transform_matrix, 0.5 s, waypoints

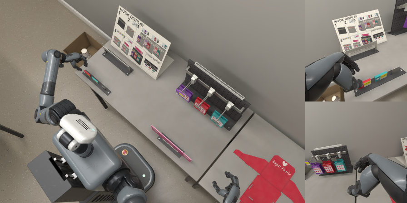R 420 -452 301, 17 72 -67, 98 -16 7, 53, tips 16 12 124, 27 82 125, 6 82 125, -13 40 66. L 288 587 106, 7 -40 -91, -99 -13 -2, 25, tips 17 -26 124, 25 -67 125, 6 -68 124, -13 -40 66. Base. Camera 176 -340 1584, 19 29 -94, 76 -65 -5
right matrix: 0.056 0.984 0.168 0.420 0.675 -0.162 0.720 -0.452 0.736 0.073 -0.673 0.301; gripper: 0.053; thumb: 0.016 0.012 0.124; index: 0.027 0.082 0.125; middle: 0.006 0.082 0.125; ring: -0.013 0.040 0.066
left matrix: 0.111 -0.992 0.067 0.288 -0.906 -0.129 -0.403 0.587 0.408 -0.016 -0.913 0.106; gripper: 0.025; thumb: 0.017 -0.026 0.124; index: 0.025 -0.067 0.125; middle: 0.006 -0.068 0.124; ring: -0.013 -0.040 0.066
base: 0.000 0.000 0.000

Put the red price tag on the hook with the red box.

right matrix: 0.057 0.984 0.168 0.420 0.675 -0.162 0.720 -0.452 0.736 0.073 -0.673 0.301; gripper: 0.054; index: 0.026 0.082 0.124; ring: -0.013 0.040 0.067
left matrix: 0.108 -0.992 0.067 0.283 -0.908 -0.126 -0.399 0.593 0.404 -0.018 -0.914 0.103; middle: 0.006 -0.067 0.124
